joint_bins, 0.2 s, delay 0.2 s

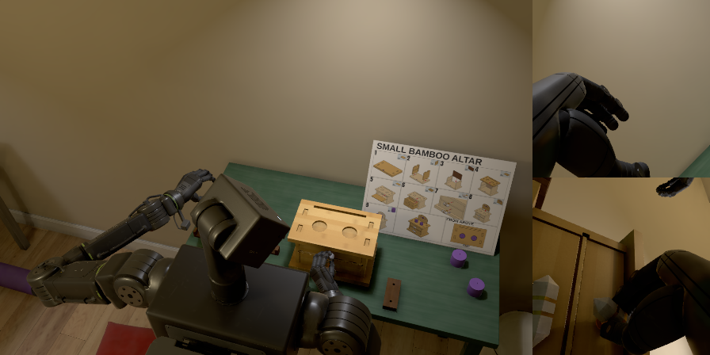R joints -11 24 -31 102 29 24 -80, 466 -100 112, 99 -10 -6, 12 88 45, 12, tips 14 27 104, 17 53 105, 4 52 105, -11 47 102, -23 49 92. L joints -10 66 -4 126 10 -18 53, 510 272 267, 66 -24 -71, -67 24 -70, 43, tips 12 -11 104, 18 -67 105, 3 -67 105, -10 -67 102, -24 -69 92. Torso joints 777. Base. Camera -415 -268 1342, 66 25 -70, 30 -95 -6

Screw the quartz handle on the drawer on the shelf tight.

134 115 120 111 152 168 176 0 128 128 128 128 128 128 128 128 128 128 128 128 128 128 128 128 128 128 128 128 128 128 137 128 128 128 128 128 128 128 128 128 128 128 128 128 128 128 127 128 128 128
